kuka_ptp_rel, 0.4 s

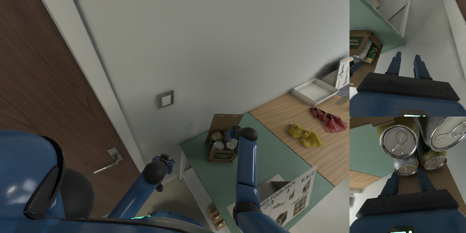R joints -1 17 89 8 -72 -13, 659 -172 190, 55 15 -82, -25 97 0, 51. L joints -25 -27 139 -14 -81 23, 371 140 226, 58 0 -82, 0 100 0, 36. Torso joints 816. Base. Camera 105 22 918, 62 19 -76, 29 -96 0

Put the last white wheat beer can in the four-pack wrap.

R: PTP_REL {A1 0.08, A2 -0.05, A3 -1.29, A4 0.14, A5 1.29, A6 -0.28}
R: GRIP(41.0)
L: PTP_REL {A1 0.00, A2 0.09, A3 -0.06, A4 0.00, A5 -0.06, A6 -0.01}
